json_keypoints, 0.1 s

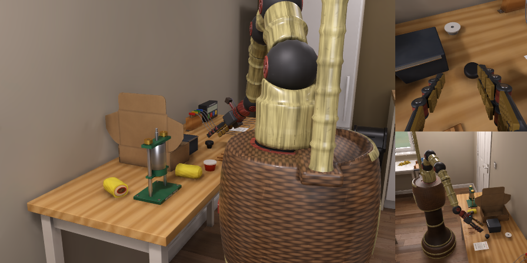R 323 -783 958, 64 -43 -64, -55 -83 0, 58. Base. Camera 83 917 1432, 18 -95 -26, -98 -19 -1
{"arm": {"points": [246.5, -731.6, 1033.9, 345.0, -750.8, 957.5, 302.0, -815.4, 957.6]}, "base": [0.0, 0.0, 0.000]}

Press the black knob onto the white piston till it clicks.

{"arm": {"points": [251.6, -751.6, 1011.2, 348.6, -777.2, 934.7, 301.8, -839.1, 935.4]}}
